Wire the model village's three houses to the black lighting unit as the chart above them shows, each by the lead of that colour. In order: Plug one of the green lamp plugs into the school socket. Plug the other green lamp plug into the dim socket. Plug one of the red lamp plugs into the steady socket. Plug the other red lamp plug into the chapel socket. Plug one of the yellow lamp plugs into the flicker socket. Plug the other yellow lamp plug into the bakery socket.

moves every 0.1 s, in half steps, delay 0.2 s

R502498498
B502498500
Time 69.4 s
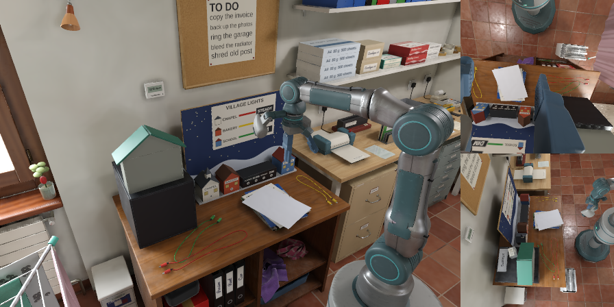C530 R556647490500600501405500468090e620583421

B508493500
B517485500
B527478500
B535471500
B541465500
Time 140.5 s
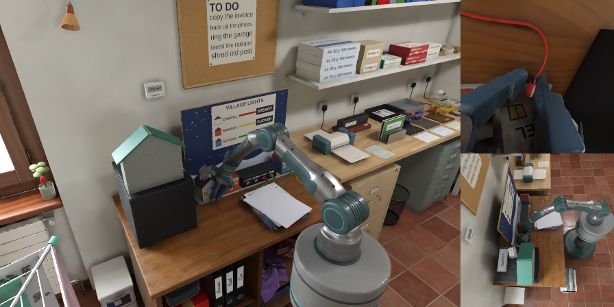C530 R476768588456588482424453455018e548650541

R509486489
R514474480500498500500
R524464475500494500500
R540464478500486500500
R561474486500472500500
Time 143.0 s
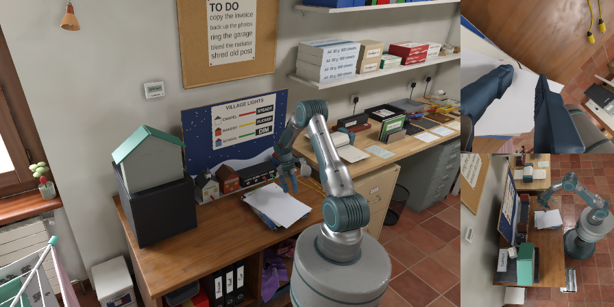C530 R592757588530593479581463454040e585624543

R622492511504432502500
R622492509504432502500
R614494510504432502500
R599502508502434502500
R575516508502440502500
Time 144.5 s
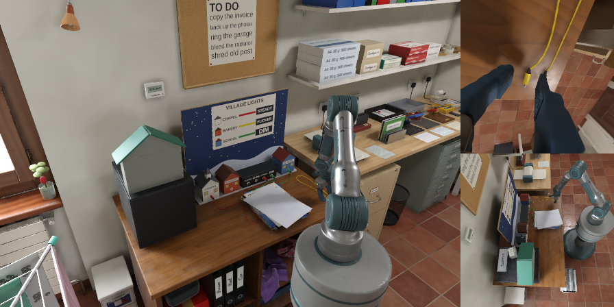C530 R637766593528595516582468546040e614619541

R504548498
R500530498
R498518496
R500512498
R500510498
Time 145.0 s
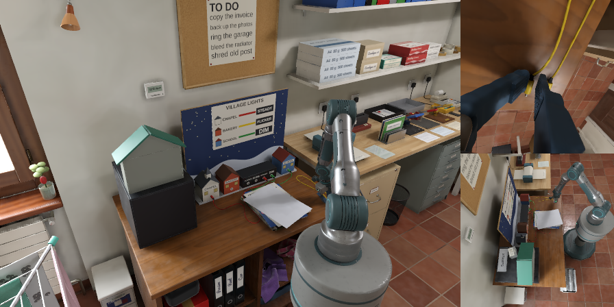C530 R637774593528595516582468548015e615625546

R500508498500500498500
R498504496502500496500
R500504498503500494500
R500504498504500496493
hold
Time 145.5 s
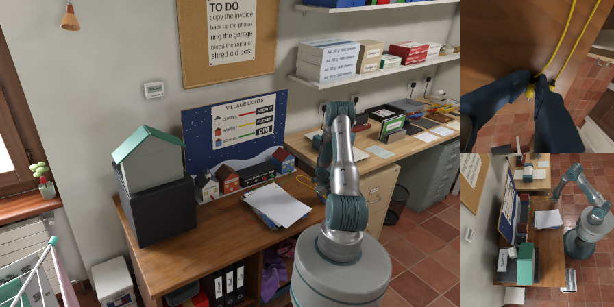C530 R637776593529594517581466548014e615627547

hold
hold
hold
hold
R498494500
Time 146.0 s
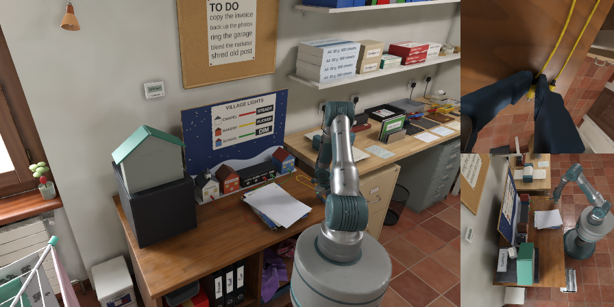C530 R637776593530593518581465547010e614627547

R494482505498504500500
R487466511498514500500
R480454518500528502500
R471458531498546504500
R464470540499562506500
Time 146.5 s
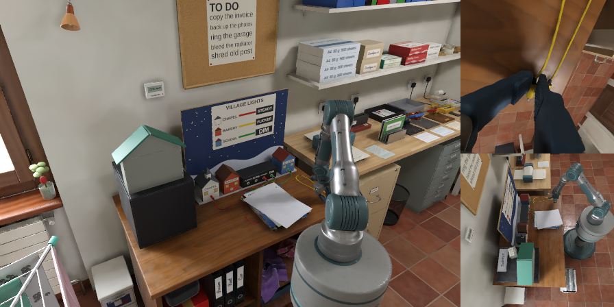C530 R636772595531594516584465542010e613626546

R458482543497570506500
R458484541499572506500
R458484541501572508500
R458482541501572508500
R458482541503572508500
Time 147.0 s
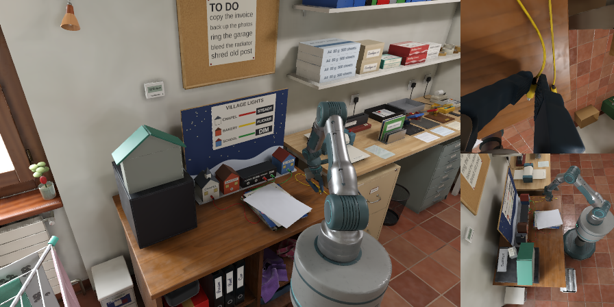C530 R627766605530595497595470491009e607628548

R454484543503570508500
R450486543505568508500
R447486548505566506500
R443486548507564505500
R441488548507562505500
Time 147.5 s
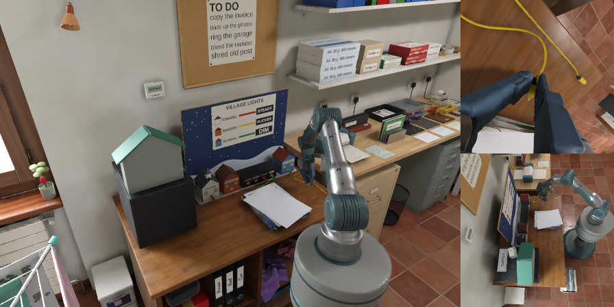C530 R614762618516597484569477431009e604639555

R441488548509562505500
R439488551508560503500
R428488544506558503500
R417490537506554501500
R406490526504544502500
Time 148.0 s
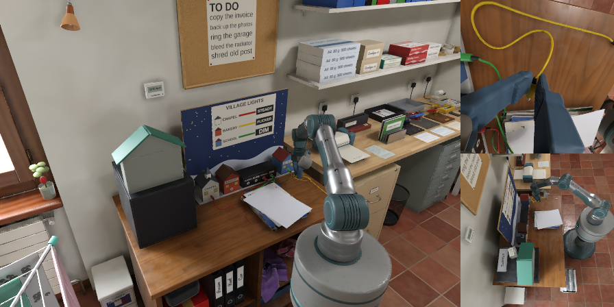C530 R600760630506599484529483406009e601646558

R395492515502536502500
R389494500502530502500
R387496482502524500500
R390496463502518500500
R392494451500516500500
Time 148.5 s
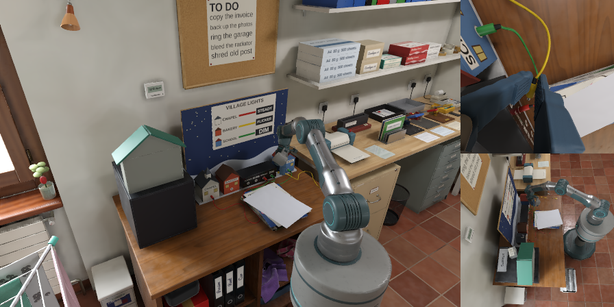C530 R575759634499599485494485401009e590653559

R400496444496524502500
R408498445492536505500
R424502448489552507500
R437500452485566510500
R445504456483574512500
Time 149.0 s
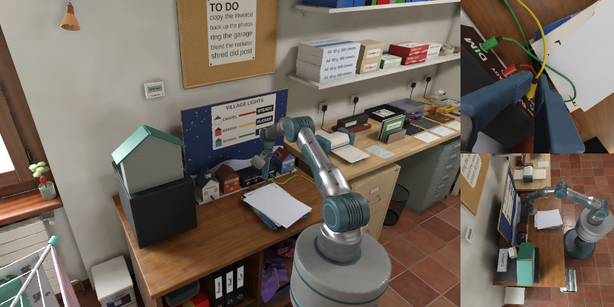C530 R549759622495598483471483406009e577648554

R449506459485574514500
R460512460489564513500
R472514465491552513500
R483514474495538509500
R492508485497524506500
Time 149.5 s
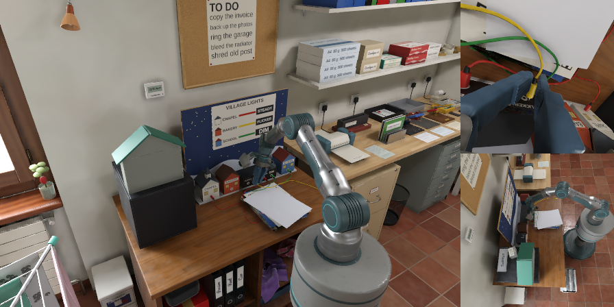C530 R535762611473594481424467444009e576642552

hold
hold
R500498498
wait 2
R495498509
R490498521
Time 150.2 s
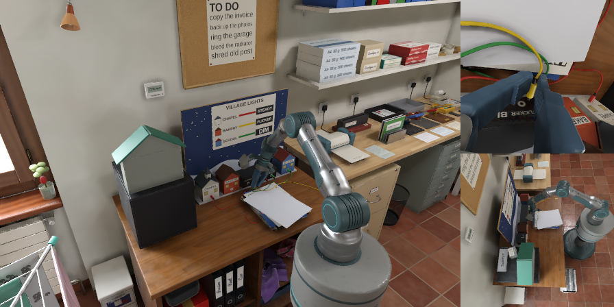C530 R534763609468593483420464453009e577641551

R485502526
R484504524
R491516513
R498524504
R500524500
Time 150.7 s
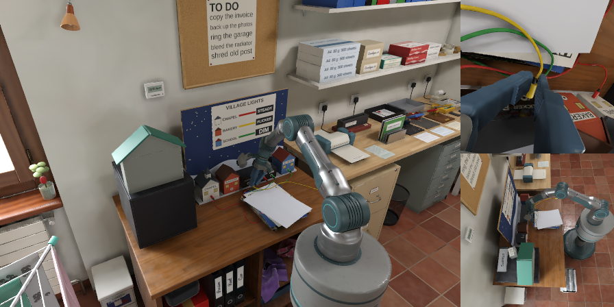C530 R531764614468593483420464453009e575647553

R498514502
R497504506
R495500509
R491496513
R492496515
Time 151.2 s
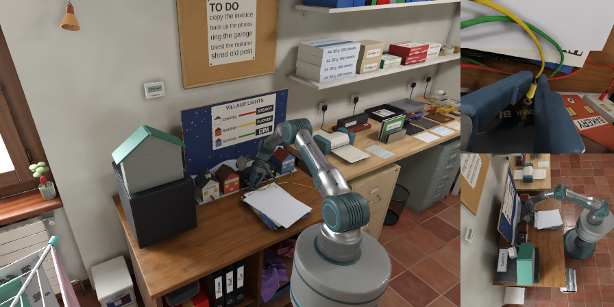C530 R530769615468593483420464453009e575650555

R491496513
hold
hold
hold
hold
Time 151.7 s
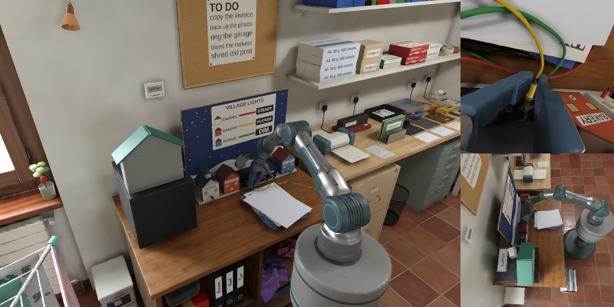C530 R529769617469593482420464453009e574653555

hold
hold
R493496513
R490496517
hold
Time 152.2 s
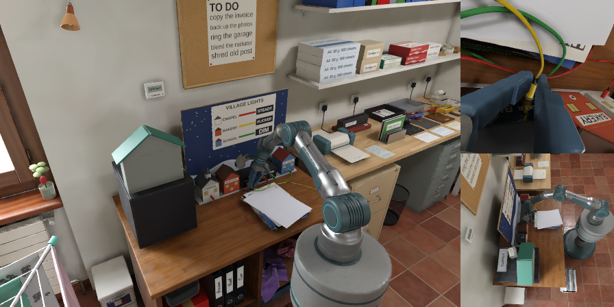C530 R529769617469593482420464453009e574654556

R493494511504502502500
hold
hold
R498496500
R503496494
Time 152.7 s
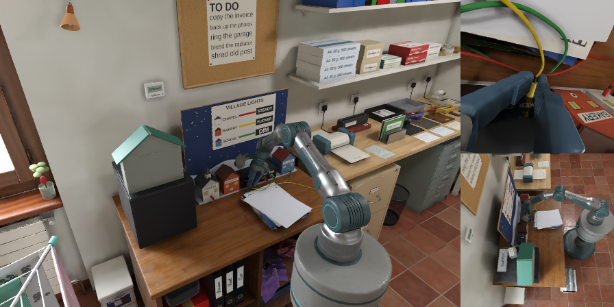C530 R529769618468593482419464453009e574654556

hold
R503496494
hold
hold
R502496496
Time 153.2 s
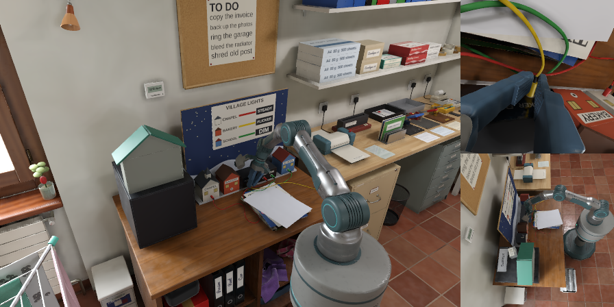C530 R529769618468593484419464453008e574652555

hold
hold
hold
R502496496500500500509
hold
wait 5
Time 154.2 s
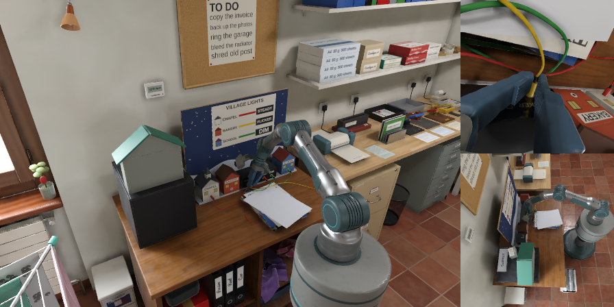C530 R529769618468593484419464453008e574652555

hold
R504494498
R507484489
R514468480
R521444470
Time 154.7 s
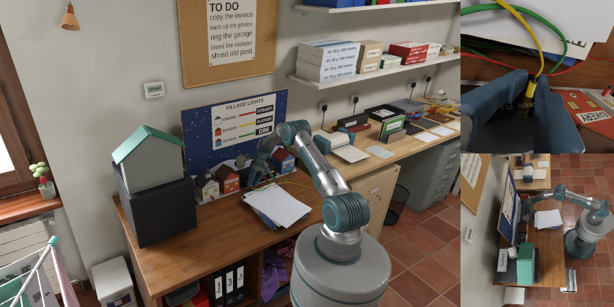C530 R529768618468593484419464453017e574652555

R528428465500496500500
R538424462500488500500
R549438465498478498522
R561462471498464498500
R570484479498450498500
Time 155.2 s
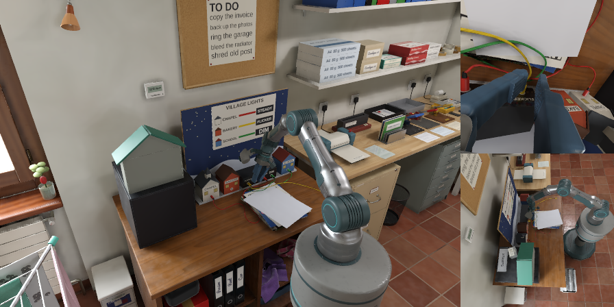C530 R536754610468593483422464449017e578637550

R579500482498438500500
R583508485500434500500
R585512485500432498500
R585510485500432498500
R583510487500432498500
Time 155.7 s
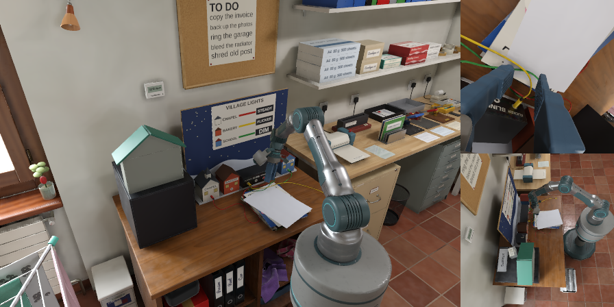C530 R554752606480594471454465418039e584635550

R583510487500434498500
R583512487500434498500
R585510489502432498500
R585510489502432498500
R586510491502432498500
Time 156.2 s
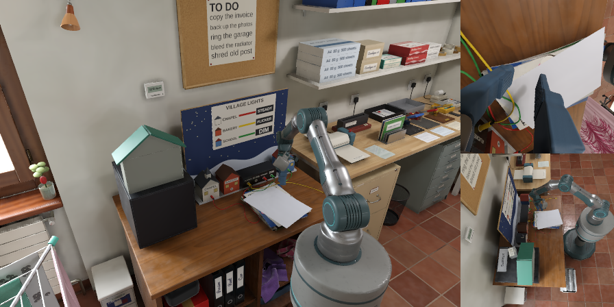C530 R576755603500594465507465407039e589636552

R583512489500432498500
R584510491502432498500
R582510491502432498500
R584510491502434500500
R582510491502434500500
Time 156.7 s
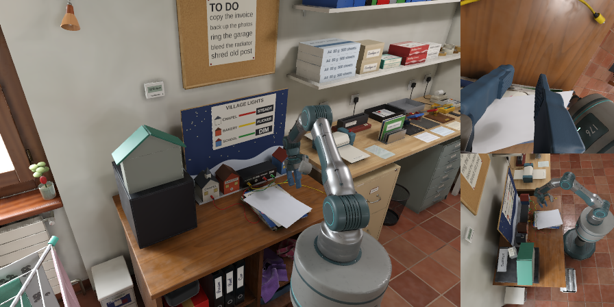C530 R597758601520594472558466426039e593633550

R582510493502432500500
R580510494502432498500
R580510492502432498500
R580508492502434500500
R580510492502434500500
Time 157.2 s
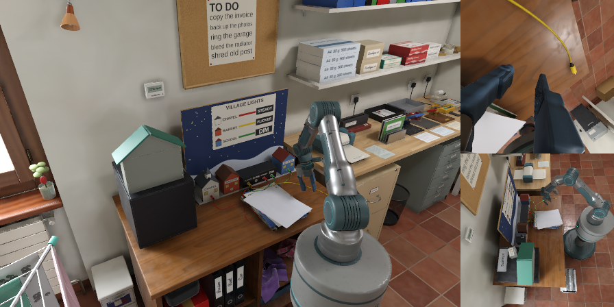C530 R618762600531594488590467471039e600627548

R578510494502434500500
R574510494502434500500
R566508493502442502500
R554506494502452500500
R536502496502468500500
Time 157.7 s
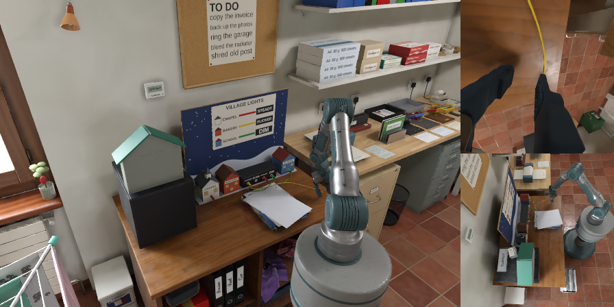C530 R638765598532595508591468526039e611623544

R520500496502480500500
hold
hold
hold
R508522501500496500475
